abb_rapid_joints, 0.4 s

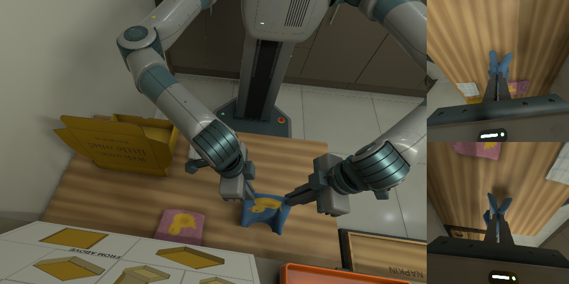R joints 89 24 -87 71 -77 76 -45, 737 -64 190, 0 37 -93, -100 0 0, 7. L joints 93 21 -95 68 -70 72 -46, 739 48 190, -1 -37 -93, 100 0 -1, 5. Torso joints 697. Base. Camera 979 -135 835, -52 -6 -85, -13 99 1
T_ROB_R: MoveAbsJ [88.9,23.7,-87.5,70.8,-77.1,75.6,-44.6], vmax, fine, tool0;
T_ROB_R: g_MoveTo 7.5;
T_ROB_L: MoveAbsJ [92.9,21.3,-95.4,68.4,-70.4,71.9,-46.2], vmax, fine, tool0;
T_ROB_L: g_MoveTo 5.3;
Set_torso [697.2];
Set_base [0.0,0.0,0.0];

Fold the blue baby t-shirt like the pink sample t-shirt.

T_ROB_R: MoveAbsJ [88.3,24.2,-88.3,72.6,-79.4,73.5,-43.7], vmax, fine, tool0;
T_ROB_R: g_MoveTo 7.9;
T_ROB_L: MoveAbsJ [92.4,22.0,-96.3,70.9,-73.0,69.0,-44.9], vmax, fine, tool0;
T_ROB_L: g_MoveTo 2.7;
